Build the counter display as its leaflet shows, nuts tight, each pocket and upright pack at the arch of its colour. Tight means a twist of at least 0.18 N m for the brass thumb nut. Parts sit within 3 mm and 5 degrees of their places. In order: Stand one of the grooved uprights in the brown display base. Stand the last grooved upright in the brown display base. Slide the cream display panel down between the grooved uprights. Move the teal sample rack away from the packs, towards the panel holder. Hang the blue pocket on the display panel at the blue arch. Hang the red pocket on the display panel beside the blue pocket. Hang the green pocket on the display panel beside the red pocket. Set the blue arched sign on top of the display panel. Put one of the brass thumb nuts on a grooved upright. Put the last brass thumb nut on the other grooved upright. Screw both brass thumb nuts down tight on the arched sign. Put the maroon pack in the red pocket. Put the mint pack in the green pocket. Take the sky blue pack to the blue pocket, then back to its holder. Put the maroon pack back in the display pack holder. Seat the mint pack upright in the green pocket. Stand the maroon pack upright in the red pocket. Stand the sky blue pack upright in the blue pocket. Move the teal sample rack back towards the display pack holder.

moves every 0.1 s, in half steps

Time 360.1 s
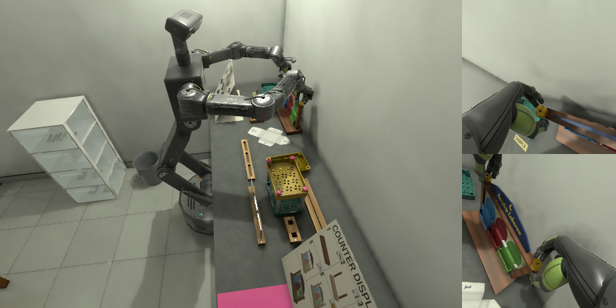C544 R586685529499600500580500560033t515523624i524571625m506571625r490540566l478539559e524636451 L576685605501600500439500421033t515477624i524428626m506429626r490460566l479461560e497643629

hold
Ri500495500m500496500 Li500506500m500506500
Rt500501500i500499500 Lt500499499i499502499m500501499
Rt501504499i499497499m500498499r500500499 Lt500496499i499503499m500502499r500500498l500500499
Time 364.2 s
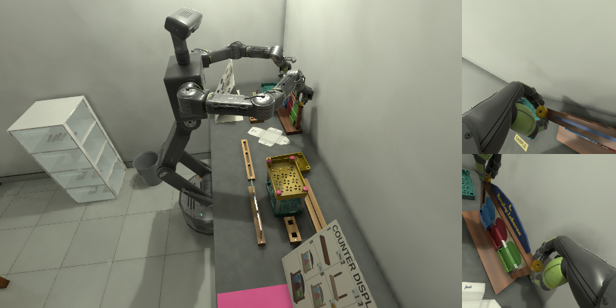C544 R586685529499600500580501560024t515527624i524565626m506566625r490540566l479539559e524636451 L576686605501600499439500421024t515473624i524435625m507434625r491460566l479461559e497643629

Rt501512497i499493498m500495498r500500498l500500498 Lt500498501m500499500
Rt502517495i499491497m500493497r500500497l501500497 Lt500499500m500502499
Lt501493498i499504499m500506498r499500498l500500498
Ri498491498m500493498r500500497l501501497 Lt501490497i499505499m500507498r499500497
Rr500500497 Lt501493498i499504499m500505499l501500497
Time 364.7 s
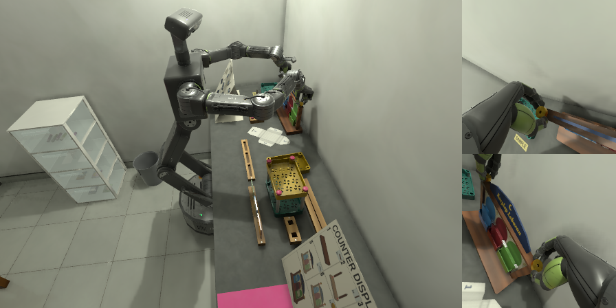C544 R586685529499600500580501560020t515530624i524564625m506564624r490540562l479539556e524636451 L576686605501600499439500421020t515471624i523436625m506435625r490460564l479461558e497643629

R496496499500508500500t501514497l500500498 L497498497500508500500t501492498m500506498r500500497
R496498499500538500500t501513497i499491497m500494498r500500497l500500498e505486513 L499498499500536500500r500500497l501499498
R497498500499566499500t501511497i499493498m500495498l500500498 L499498499500566500500t500490498i500505499m500507498l500500498
R496498502497580500500t502508498i499495498m500497499r500501497l500501498 L494498500500580500500r500500497l500500498
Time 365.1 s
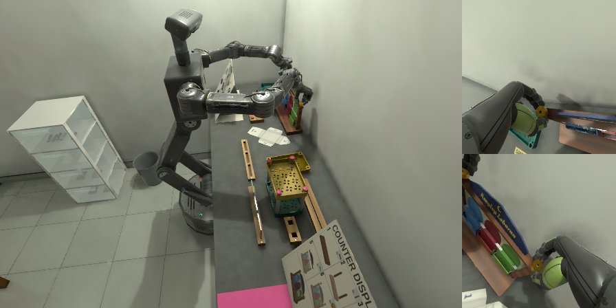C544 R586685529499600500593501537020t514529624i524563625m506564625r490540559l479540554e524634454 L576686605500600499420500439020t517471624i523437625m506436625r490460561l479460555e493644634

R497498503499582499500t503506499i499497499m500498499l500501498 L496500502501582499500l500500498
R499498501499582499500t503504499m500499499r500502499l500501499e507490568 L499500501501582499500t499489497r500499497l500499498
R500498500500582500500i500497499l500501500 L497500500500580500500t498490497l500499498
R499498501500582500500r500501501l500500501 L497500500500582500500t498492498i499503499m499505499r500499498l500499498
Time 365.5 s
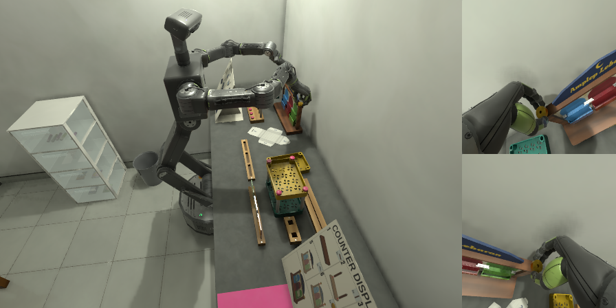C544 R586685530499600500597501476021t514528624i524564625m506564625r490541557l478541552e526632467 L576686605500600500400500496019t516471624i524437625m507436625r490459558l478460553e485644641

R499498501497582500500t503507498i499496499m500497499 L497500500500582500500t498494498m499504498r500499498
R499496501497582500500t503510498i499494499m500495499r499501500e488502602 L497500500500582500500t498495499i499502499m500504499r500499499l500499499
R496496502500574500500t502508498i499496499m500496499r500501499l500500499 L499500499499574499500t498497499i500501499m500503499e515502487
R494496500500544500500t500502500i500499500m500499500r500500499 L497498497500546497500t500499500i500501500m500501500r500500501
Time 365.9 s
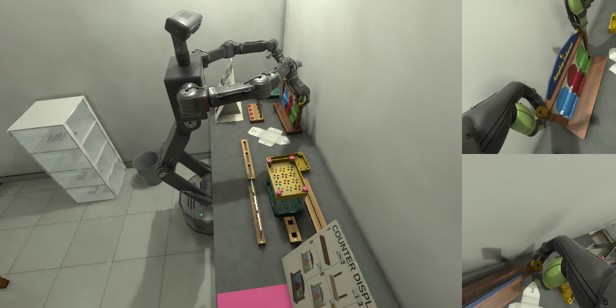C544 R586685530500600500567500426021t514529624i524564626m506564625r490542558l478541553e524632486 L576686606500600499415501553020t516472624i523437625m506436625r490458557l478459551e485645641

Rt500498500i500501499m500502499r500499500l500501500 L497498497501516499500t500501500i500499500m500499500r500501501l500501501
R497498497500502500500t500495500i500503499m500504499l500500501 Lt500503500i500497500m500496500
Rt500494500i500504500m500504500 Lt500505500i500493500m500493500
Rt500496500 Lt499505500i500493500r500500503l500500502
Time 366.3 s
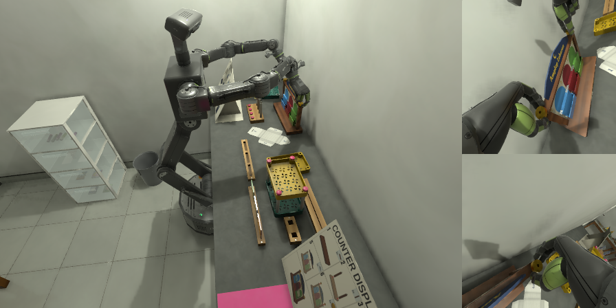C544 R586685530500600499562500422028t514525624i524567625m506568624r490541558l478541553e523632489 L576686606501600499419501559026t516475624i524434625m506432625r490459558l478459552e485645640

Ri500503500r500500502l500500502 Lt499503500r500500504l501502503
Ri500502500m500501500 Lm500499500l501501505
Rt501500500 Lr500499504
Rr500500501l501499501 Lr500499504l500500503
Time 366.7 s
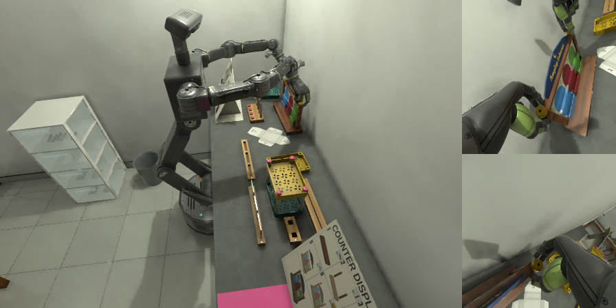C544 R586685530500600499562500422032t514523624i524570625m506570625r490541560l478541555e523632489 L576686606501600499419501559034t515478624i524429625m506428625r490459562l479461557e485645640

R496498496r500500502
Rl501499503 Lr500500502l500500502
Rm500501500r500500503l501499503 Lr500501501
R497498497500492500500 L497498497500492500500
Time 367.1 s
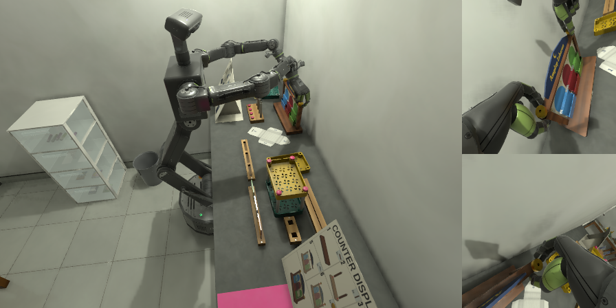C544 R586685530500600499562500422032t515523624i524571625m506570625r490541562l479539557e523632489 L576686606501600499419501559034t515478624i524429625m506428625r490459565l478461559e485645640

R498498496500460500500r500500502l500500502 L497498497501460501500r500501501
R498498496501430501500t500499500r500500502 L497498497501430501500
R496498493501416501500 L498496496500416500500e499500501
R496498493501412501500 L500496494499412499500
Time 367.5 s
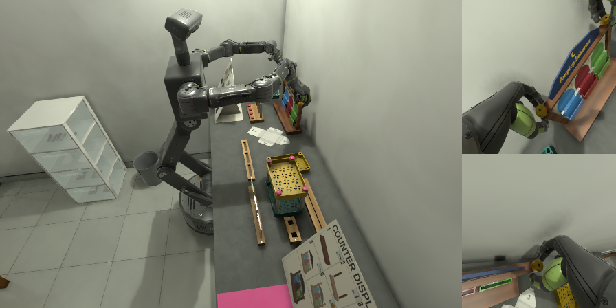C544 R586685530499600499590500456033t514523624i524571625m506571625r490541565l478539559e526632474 L576686606500600500402500519034t515478624i523429625m506428625r490460566l478461559e483644642

R498498496501410501500r500499501 L498496496499408499500
R499498499501404501500e494506422 L500496497500402500500
R497500497501404501500 L500496497499402501500
R497498494503408500500 L500496497499406501500
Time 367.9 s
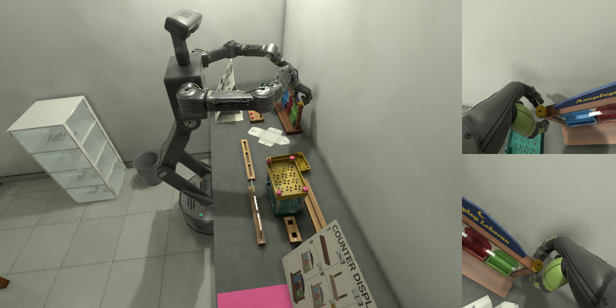C544 R586685530499600498597501525033t514522624i524571625m506571625r490540566l478539559e525633456 L576686605500600499413500450034t515478624i523429625m506428625r490460566l478461559e490644636

R498498496503420500500 L498496496500416500500
R500496497503452500500e498498487 L497496497501450501500e530500465
R499498499503482500500 L497498500501482501500
L496498502
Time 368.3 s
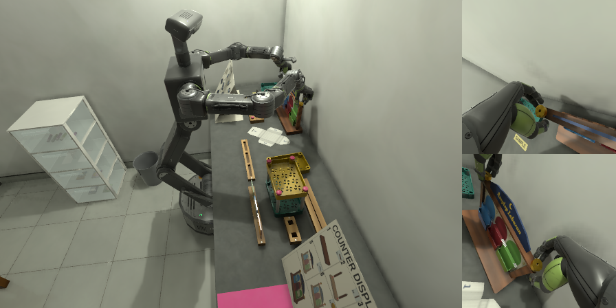C544 R586685529500600499580501560034t514522624i524571625m506571625r490540566l478539559e524634451 L576686605500600499439500421034t515478624i523429625m506428625r490460566l478461559e497644629

Rt501504500i500495500m500496500 Lt500496500i500503500m500505500
hold
Ri500495500m500496500 Lt500496500i500503500m500505500
Rt500503501i500497500m500496500 Lt500497501i500503501m500504500
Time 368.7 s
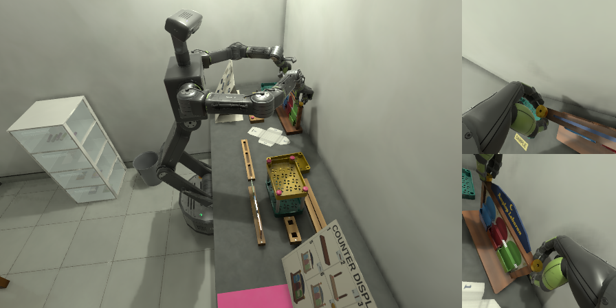C544 R586685529500600500580500560026t515526624i524566625m506567625r490540566l478539559e524634451 L576686605500600499439500420027t515474624i523432625m506433625r490460566l478461559e497644629

Lt500497501i500503501m500501500
Rt500503500 Lt500501500i500499500
Rt500505498i499496499m500498499 Lt500497499i500500499m500503499r500500499
Rt501510497i499494498m500496498r500500497l501500498 Lt500498500i500502500m500503500r499500500
Rt501507498m500497499 Lt500495499i500503500m500502499
